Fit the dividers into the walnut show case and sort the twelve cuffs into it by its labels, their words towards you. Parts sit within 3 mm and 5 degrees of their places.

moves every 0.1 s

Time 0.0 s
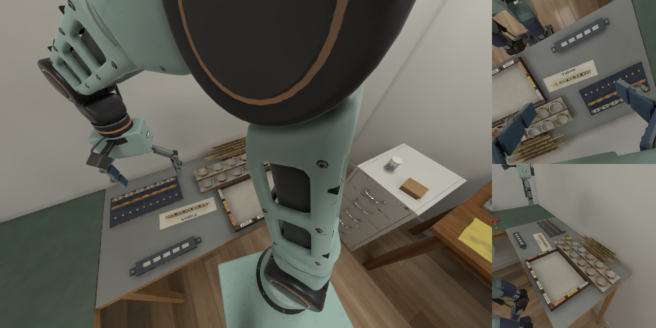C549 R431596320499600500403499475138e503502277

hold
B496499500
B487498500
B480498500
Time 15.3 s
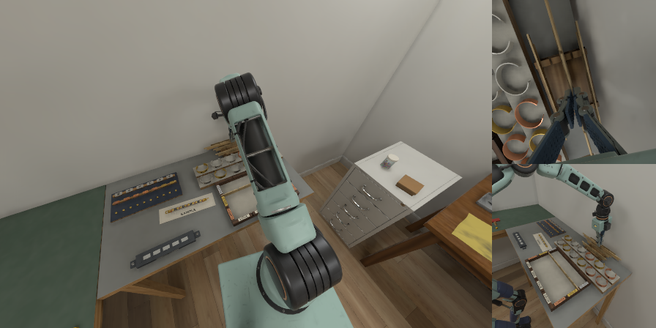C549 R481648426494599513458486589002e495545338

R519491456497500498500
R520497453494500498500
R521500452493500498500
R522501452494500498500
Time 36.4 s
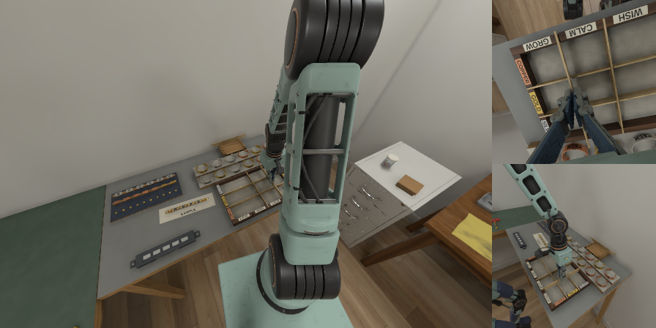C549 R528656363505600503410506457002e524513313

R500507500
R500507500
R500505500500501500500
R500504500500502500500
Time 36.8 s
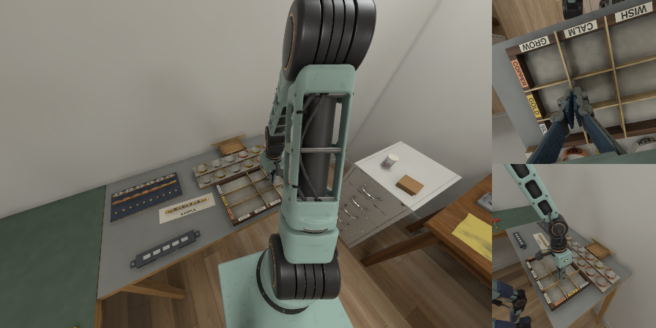C549 R528659363506600503409506458002e523514315

R500503500500502500500
R500502500500500500500
R500503500500497500500
R500503500500495500500
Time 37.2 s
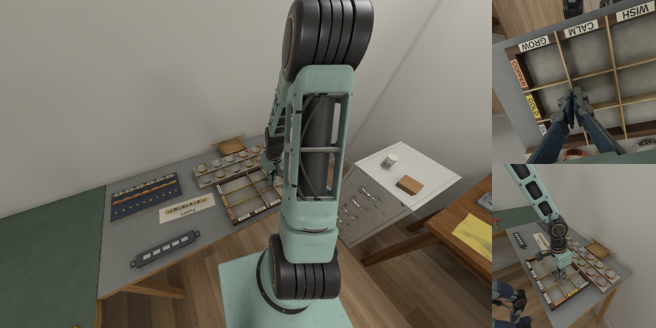C549 R529659363506600503410507457002e523514316

R500501500500496500500
hold
R500501500500502500500
R499501500500505500500
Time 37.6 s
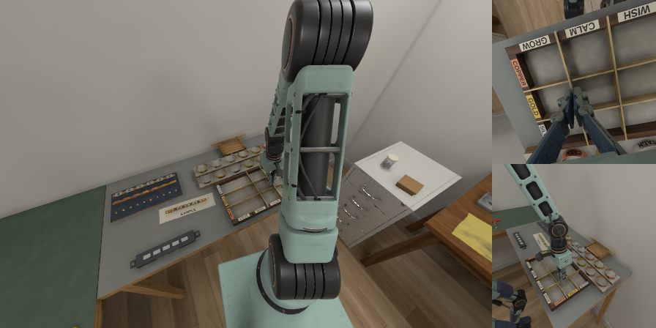C549 R528660363506600503410506457002e523515316

R499501500500505500500
R500501500
R501501500500498501500
R501501500500495501500
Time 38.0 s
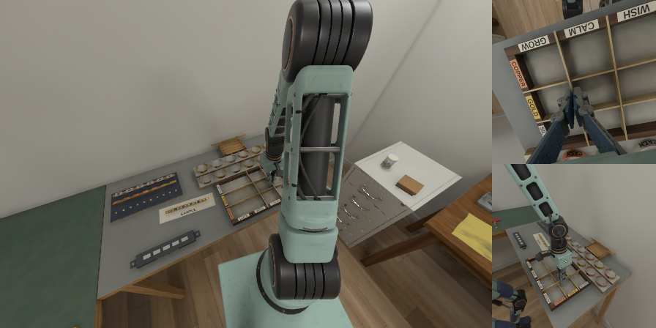C549 R529660363505600503410506457002e524515316

R500501501499496502500
R500502501499499503500
R501504501499500503500
R501505500499501503500
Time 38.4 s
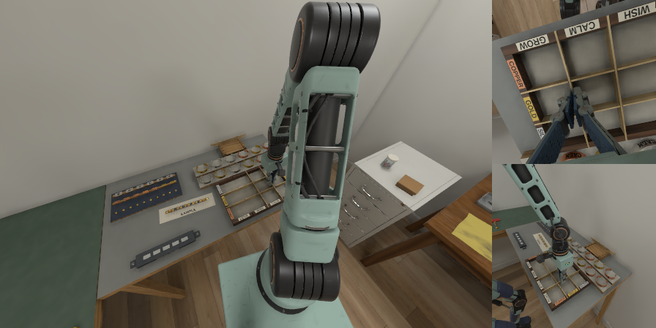C549 R529661364501600501410502457002e527516317

R500503500499501502500
R500501500
hold
hold
R500501500500500500510
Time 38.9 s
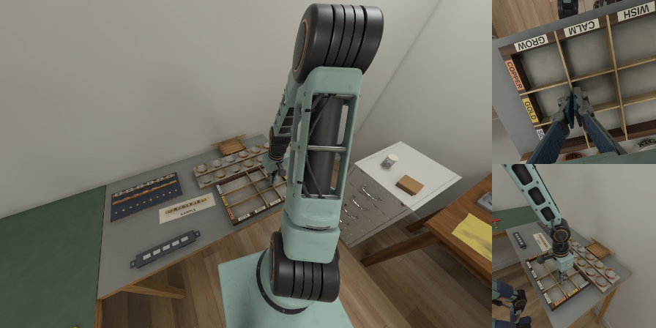C549 R529661364500600501410500457002e529516318

R500501500500500500503
R500495500500500500513
R500483501
R495473506500504500500
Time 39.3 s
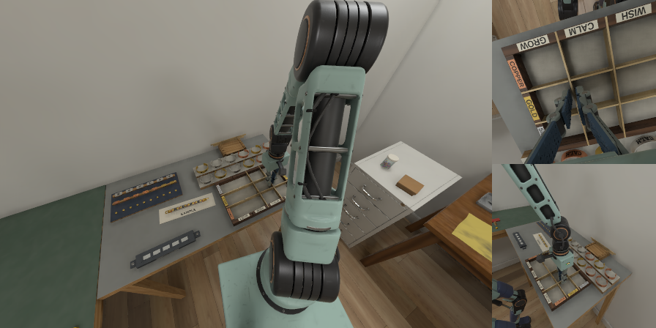C549 R529660364500600501410500457011e528514315

R488467514499512501500
R480471525498520503500
R473481534498527505500
R468492539499530505500
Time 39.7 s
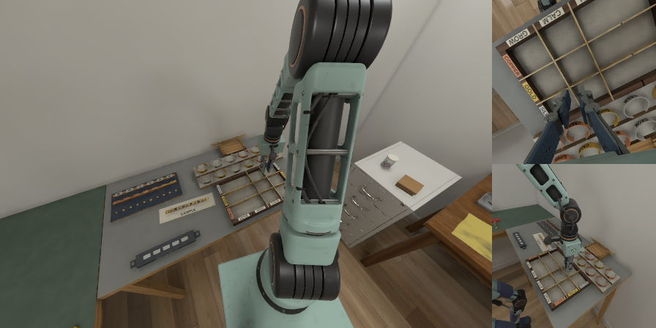C549 R520646374495600500401495484016e525513314

R467498540500531505500
R467500540501532505500
R467500541502532505500
R467500541503532505500
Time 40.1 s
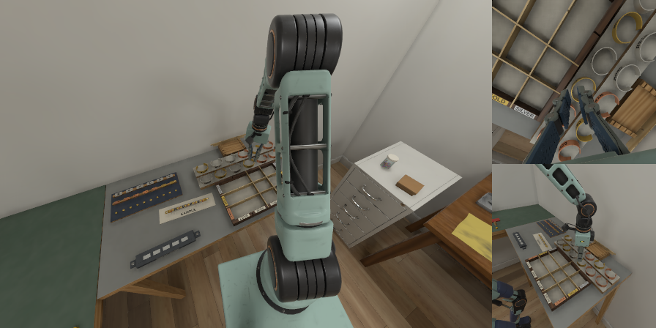C549 R506646392489599504406488531016e518520322

R467500541503532505500
R467500541504532505500
R467500541505532504500
R468500541505531504500
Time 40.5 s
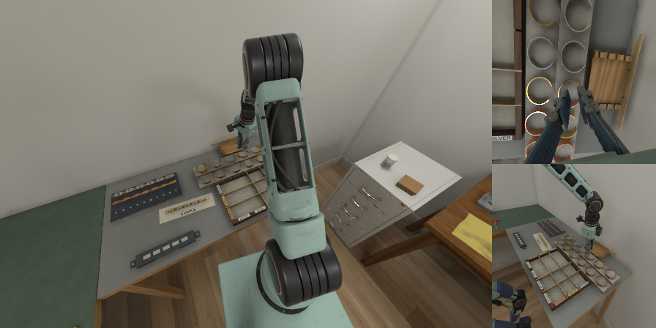C549 R492645410486598514432480571016e508527328

R468500542505529503500
R469501540504522502500
R471503536503511501500
R478505530
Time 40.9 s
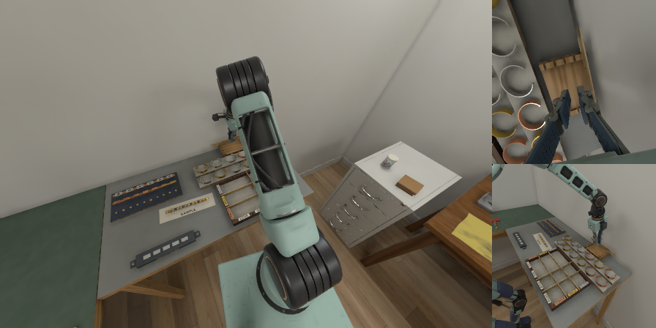C549 R478646427489597523458475587016e496538334

R486508521
R492507511
R496503504
R499500501
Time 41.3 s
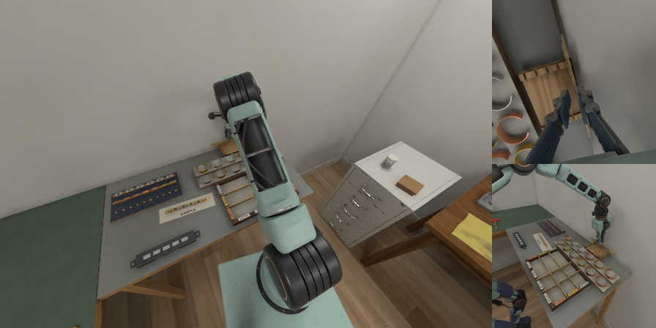C549 R474648433489597523458474587016e494545338

hold
hold
R500507503500501500500
R499513506
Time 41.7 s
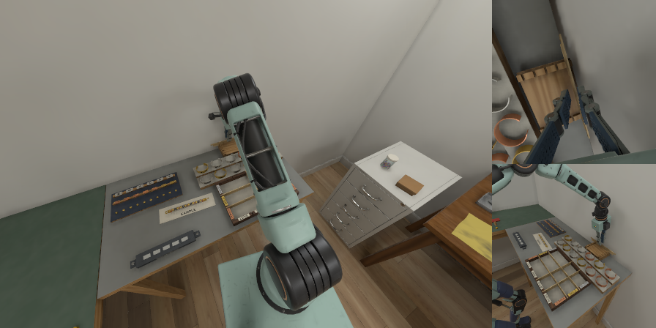C548 R474649434489597524459474587016e494546339

R499515505
R499512503
R499507502
hold
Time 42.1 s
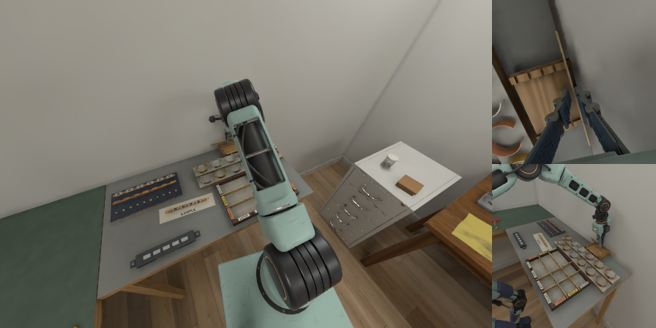C549 R473654435489597524459474587015e494549340

hold
hold
R499501501500500500484
hold
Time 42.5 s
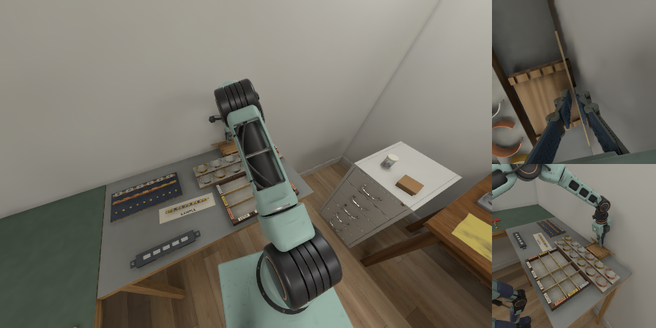C549 R473654435489596524459474587009e494549340

hold
hold
hold
hold
hold
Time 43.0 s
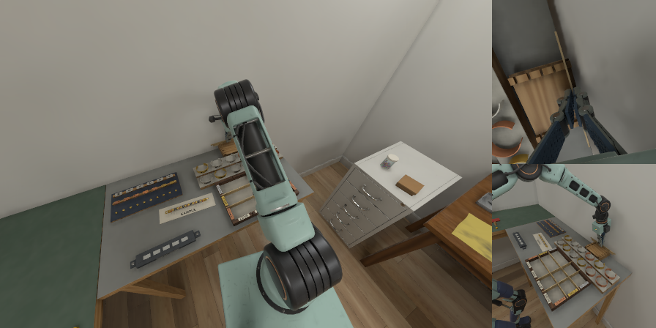C549 R473654435489597523459474588002e494550340

hold
R502490496
R504480490
R507478476500498500500
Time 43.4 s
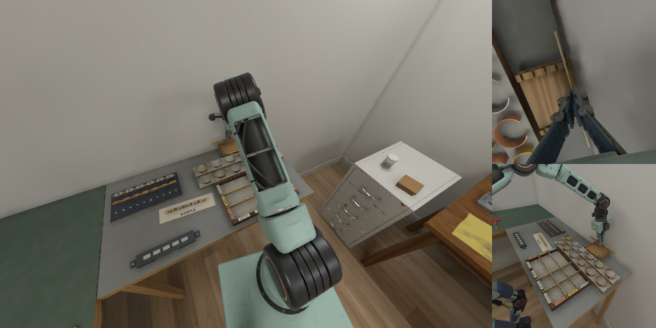C549 R475649432489596524459473587002e494545338

R509484462499493498500
R510492454498483496500
R511497450497475494500
R512500449497470493500
